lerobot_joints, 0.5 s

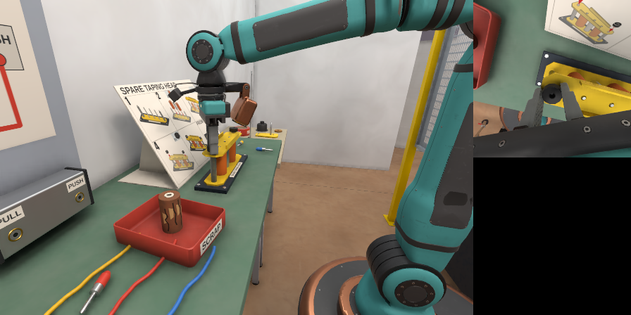R joints 1 -9 112 0 77 152, 560 -9 114, 0 0 -100, 46 -89 0, 28. Camera 377 552 303, 19 -92 -35, -98 -21 0
{"j1.pos": 1.0, "j2.pos": -9.1, "j3.pos": 111.6, "j4.pos": -0.1, "j5.pos": 77.2, "j6.pos": 151.6, "grip.pos": 26}

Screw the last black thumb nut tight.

{"j1.pos": 1.0, "j2.pos": -9.1, "j3.pos": 111.3, "j4.pos": -0.1, "j5.pos": 77.6, "j6.pos": 152.2, "grip.pos": 64}
